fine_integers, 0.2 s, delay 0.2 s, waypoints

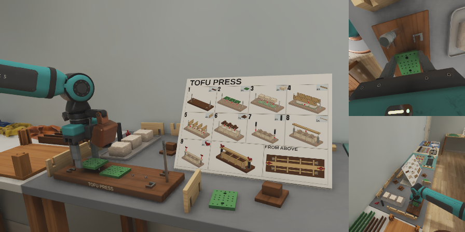R 521 -77 901, 0 0 -100, 98 21 0, 57. Base. Camera 126 -773 1185, 75 63 -22, 63 -77 -7
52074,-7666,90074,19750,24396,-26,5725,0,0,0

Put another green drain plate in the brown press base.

52137,-7584,89621,19618,24482,-17,4869,1,-9,0
